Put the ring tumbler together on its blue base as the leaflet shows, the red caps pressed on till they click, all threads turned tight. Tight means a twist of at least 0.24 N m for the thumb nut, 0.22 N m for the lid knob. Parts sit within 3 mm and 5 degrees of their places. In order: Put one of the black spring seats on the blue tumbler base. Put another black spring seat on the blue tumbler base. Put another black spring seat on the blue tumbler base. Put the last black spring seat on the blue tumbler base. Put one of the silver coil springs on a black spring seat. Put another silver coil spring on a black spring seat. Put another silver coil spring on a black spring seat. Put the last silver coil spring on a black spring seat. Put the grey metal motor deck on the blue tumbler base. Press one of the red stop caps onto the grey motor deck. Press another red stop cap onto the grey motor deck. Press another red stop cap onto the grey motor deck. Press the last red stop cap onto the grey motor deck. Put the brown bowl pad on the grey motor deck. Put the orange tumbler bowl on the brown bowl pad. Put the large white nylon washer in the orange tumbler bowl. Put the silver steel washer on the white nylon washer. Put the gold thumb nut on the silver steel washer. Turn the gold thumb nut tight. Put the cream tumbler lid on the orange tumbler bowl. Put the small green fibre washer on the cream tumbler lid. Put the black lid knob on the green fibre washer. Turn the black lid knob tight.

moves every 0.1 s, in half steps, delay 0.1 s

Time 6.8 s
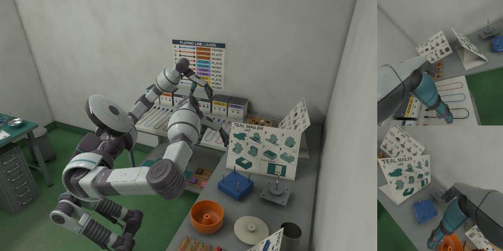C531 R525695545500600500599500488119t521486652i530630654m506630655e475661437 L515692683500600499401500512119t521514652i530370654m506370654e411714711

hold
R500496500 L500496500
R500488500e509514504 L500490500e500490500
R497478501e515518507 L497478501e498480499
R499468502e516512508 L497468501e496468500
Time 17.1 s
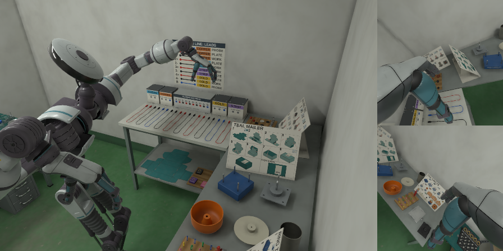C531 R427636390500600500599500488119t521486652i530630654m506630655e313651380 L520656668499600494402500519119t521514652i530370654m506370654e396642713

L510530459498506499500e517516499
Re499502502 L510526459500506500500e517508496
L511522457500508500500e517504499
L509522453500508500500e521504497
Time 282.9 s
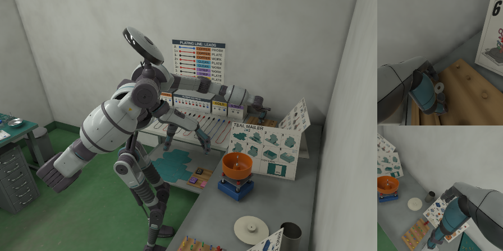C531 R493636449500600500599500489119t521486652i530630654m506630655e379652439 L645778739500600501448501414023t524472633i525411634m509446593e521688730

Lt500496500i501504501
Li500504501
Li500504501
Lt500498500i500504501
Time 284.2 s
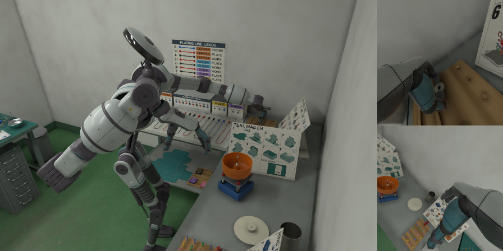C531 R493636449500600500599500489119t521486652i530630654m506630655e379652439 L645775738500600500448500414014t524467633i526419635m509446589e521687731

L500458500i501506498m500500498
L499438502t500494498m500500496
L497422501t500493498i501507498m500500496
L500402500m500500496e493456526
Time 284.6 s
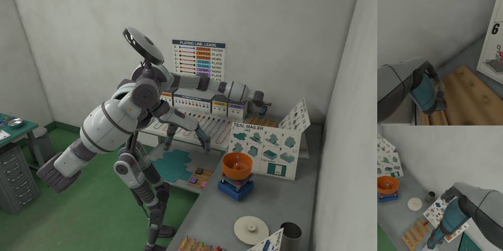C531 R493636449500600500599500489119t521486652i530630654m506630655e379652439 L645765739500600500448501414014t524467634i526419635m509445586e520684734

L500390500t500492497i501508497e494450527
L498382496499504502500t501491496i502509496e492450528
L493384488499506502500t501490496e487456527
L482390469497510501500i502510496e481460530
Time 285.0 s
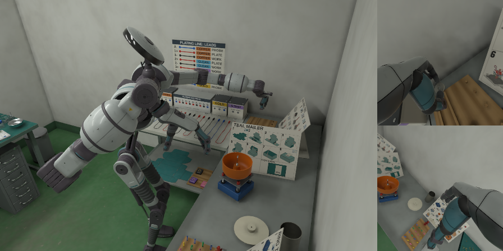C531 R493636449500600500599500489119t521486652i530630654m506630655e379652439 L645740738501600500446501416014t524466634i526419636m509445583e517673741

L469406449497512501500t501489496m500500501e476466530
L453432425499514502500i501511495e475476527
L447452409499512502500t501488496i501512495e477484521
L442472398499512502500t502488495i502512495e479494518
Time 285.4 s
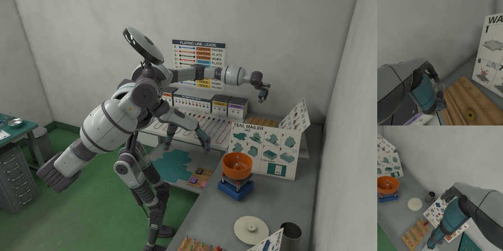C531 R493636450500600500599500489119t521486652i530630654m506630655e379652439 L636725724501600500439500421014t524466634i526419636m509445584e512667747

L442478398497512501500e484496514
L440484397497514501500t502486494i503513494m500500499e489498510
L440482397497514501500e494498506
L438480396499514502500t501485494i502514493
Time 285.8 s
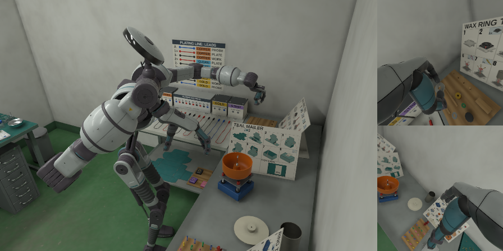C531 R493636449500600500599500489119t521486652i530630654m506630655e379652439 L624720703502600499432501426013t525466634i527419636m509445584e509667749

L438482396498512503500
L441482396496512502500
L444482395497512501500t502483493i503516492m500500499e516500486
L444482395499514502500e521500482
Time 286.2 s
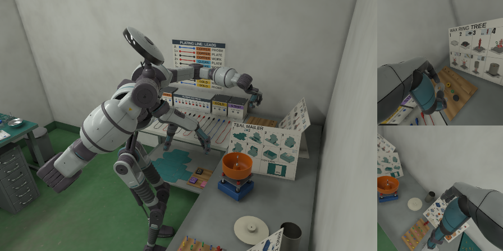C531 R493636449500600500599500489119t521486652i530630654m506630655e379652439 L612716682502600498426500433013t524466634i526419636m509445583e510667748

L443482392499514502500e528504475
L446484392498514503500t502482492i503517492m500499499e533510471
L449482391497512501500e539508465
L449482391497512501500t502481492i503518491m500499498e543508459
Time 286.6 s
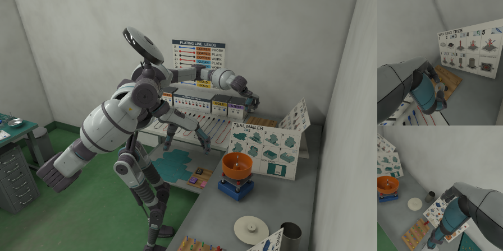C531 R493636449500600500599500489119t521486652i530630654m506630655e379652439 L601712660502600497420500440014t524466634i526419636m509445582e516668743

L450482389499512502500e547510452
L452482390499514502500t502480491i504519490e551512447
L454482390499514502500e552510441
L454482390499514502500t502479490i504520489m500500499e555506436
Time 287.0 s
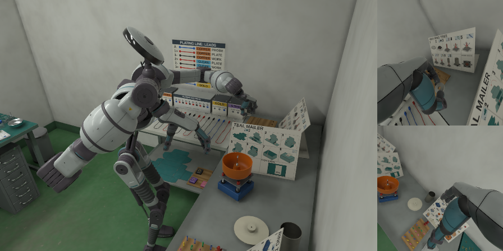C531 R493636449500600500599500489119t521486652i530630654m506630655e380652439 L591709638502600496415499447014t524466634i527419636m509444580e526671733

L458478388497512501500e559474434
L458484388497512501500t503479491i503519490m500500499e562442433
L460478389498514499500t503478490i504520489m500500499e561416430
L460480389499514502500i504521489e560406425
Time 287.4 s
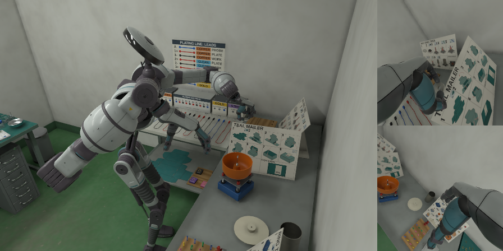C531 R493636450500600500599500489119t521486652i530630654m506630655e379651439 L583704615502600495411500455014t524466634i527419636m509444579e538661719

L460480389499514502500e557408415
L463480388497512501500e551414409
L465480387497512501500e544430405
L465480387497514501500e537434398
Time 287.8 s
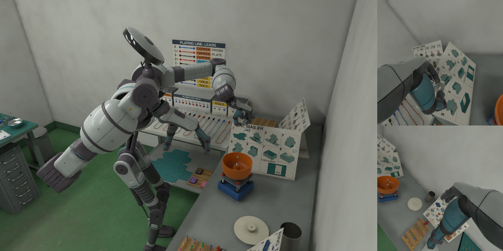C531 R493636449500600500599500489119t521486652i530630654m506630655e380652439 L575700592502600494407500463014t524466634i527419636m509444579e549644701

L465480387499514502500e533438397
L465478387498514499500e528456394
L465480387498512499500e525480395
L465484387497512501500e519492396
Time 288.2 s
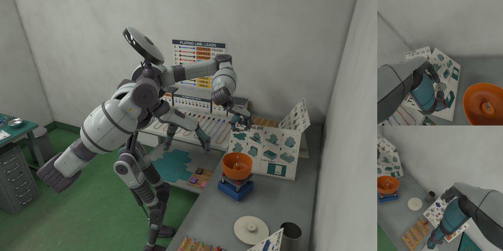C531 R493636449500600500599500489119t521486652i530630654m506630655e380652439 L569697572502600493404500471014t524466634i527419636m509444579e554635684

L467494388497512501500e514498397
L469518397498514499500e510512407
L472548413498514499500e508528422
L481574445497512501500e505544451
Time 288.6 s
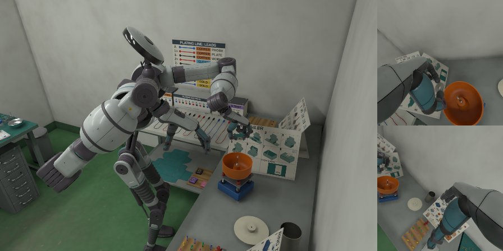C531 R493636449500600500599500489119t521486652i530630654m506630655e379651439 L561700548501600493402500481014t524466634i527419636m509444579e558636659

L493576474496508500500e503544481
L499568494498504499500
L500552500498502499500
L500528500t503479491i503520490
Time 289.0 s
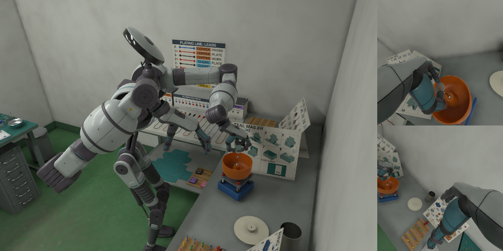C531 R493636450500600500599500489119t521486652i530630654m506630655e379652439 L560713544501600492401500485014t524466634i527419636m509444579e558644655

Lt503483493i502516492m500499498
Lt502487495i501512495
Lt502489495i501510495
hold
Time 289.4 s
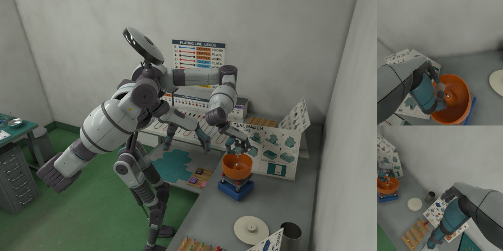C531 R493636449500600500599500489119t521486652i530630654m506630655e379652439 L560714544501600491401500485015t525466634i526419636m509443577e558645656

Lm500501501
hold
hold
L499508502
L501514503500502500500
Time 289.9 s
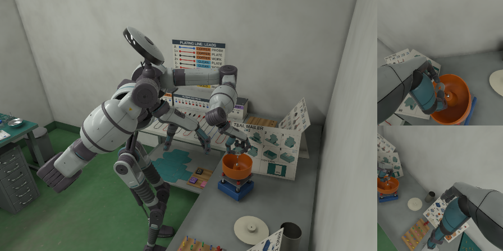C531 R493636449500600500599500489119t521486652i530630654m506630655e379652439 L560714544501600491401500485014t525467634i526419636m509444578e558645656

L501518503
L502514501
L500514500
L500514500
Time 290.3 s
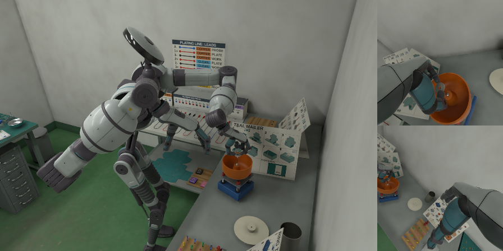C531 R493636450500600500599500489119t521486652i530630654m506630655e379652439 L560718544501600491401500486014t525467634i526419636m509444578e558647656

L500522500e499506497
L500532500
L500540500
L498542499
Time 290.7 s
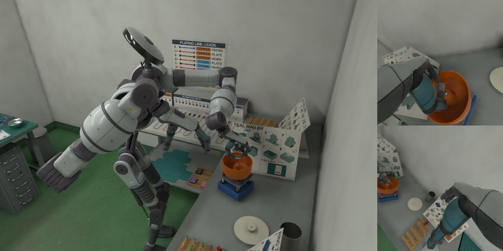C531 R493636449500600500599500489119t521486652i530630654m506630655e379652439 L560723544501600492401500486014t525467634i526419636m509444578e558650656

L500542500
L500542500e499520494
L500538500e499514494
L500528500
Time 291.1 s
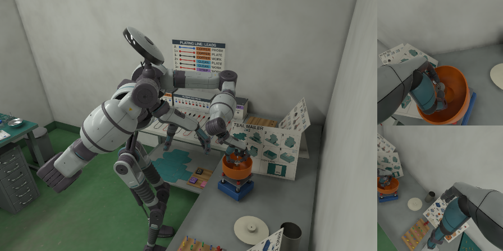C531 R493636450500600500599500489119t521486652i530630654m506630655e379652439 L560732544501600492401500486014t525467634i526419636m509444578e558655655

L499516502
hold
Lt500488496i502512495
L500502500t500486495i503514494
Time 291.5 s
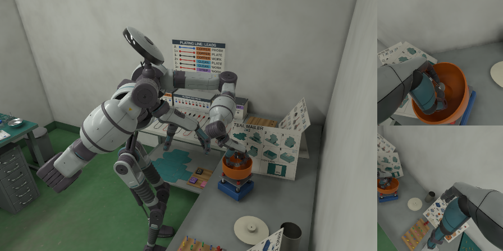C531 R493636449500600500599500489119t521486652i530630654m506630655e379652439 L560734544501600491401500486014t526467634i526419635m509444578e558656655

Lt500488496i502511495
Lt500496499i500504499
L500500500t501500500i499500500
L500498500t501501500i500499500
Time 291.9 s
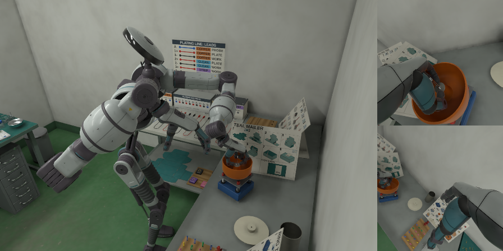C531 R493636449500600500599500489119t521486652i530630654m506630655e379652439 L560734544501600491401500486014t525467634i526419636m509444578e558656655

L500494500t501502500i500498500
L500478500500498500500t500502500
L502460501t499504500i499495500m500501505
L501436506502496501500m500502509e502462504
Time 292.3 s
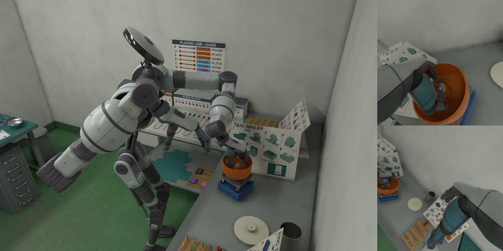C531 R493636449500600500599500489119t521486652i530630654m506630655e379652439 L560731544501600491401500485017t526468634i526418636m509444578e558654655

L502420511502492501500t499501499m500502509e503452507
L508402524502490501500m500500509e501444520
L512402541502490501500m500499506e500444538
L520410565502490501500t499500500m500499504e494446561
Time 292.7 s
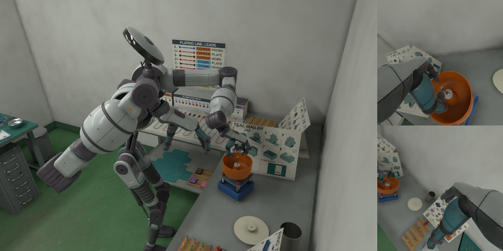C531 R493636449500600500599500489119t521486652i530630654m506630655e379652439 L561714548501600492402499480020t525470633i525414636m509446589e558644660

L526428586502488501500m500500502e491458580
L531452603502488501500e486472596
L533476612503490502500m500500501e483484603
L535494613503490502500e478494605
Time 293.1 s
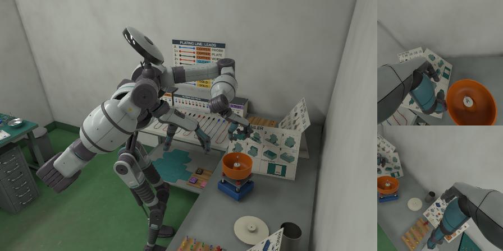C531 R493636449500600500599500489119t521486652i530630654m506630655e379652439 L566701566502600492404499472020t524470633i525414636m509446592e555637678

L535506613502488501500e473502604
L535512613503488499500e467504603
L535516613503488499500e464506600
L535514613502490501500e458506599
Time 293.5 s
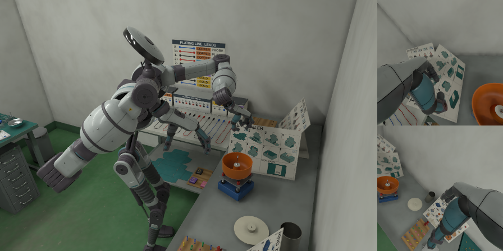C531 R493636449500600500599500489119t521486652i530630654m506630655e379651439 L574703589502600494406499465020t524470633i525414636m509446593e549638700

L535516613502488501500e456508598
L535516613502488501500e452506593
L533516612502488501500e448506588
L533514612502490501500e444506583
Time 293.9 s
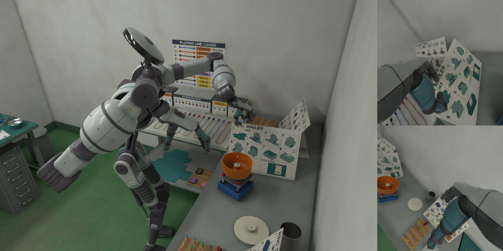C531 R493636450500600500599500489119t521486652i530630654m506630655e379652439 L581706612501600495410499457020t524470633i525414636m509446593e539639720

L533514612503490499500e443508578
L534518614503490499500e441510576
L535516613502488501500e440508571
L535516613502488501500e441508566
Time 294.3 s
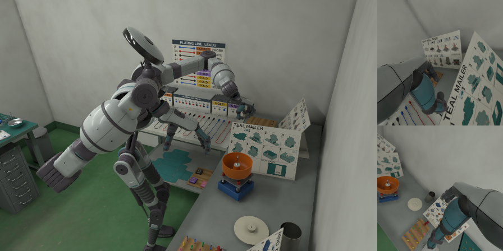C531 R493636449500600500599500489119t521486652i530630654m506630655e379652439 L587709635501600496413499451020t524470633i525414636m509446593e527641735

L536512611503488499500e441504562
L532520613502488501500e441508555
L533514612500490500500e440506552
L535514613501490498500e441506548
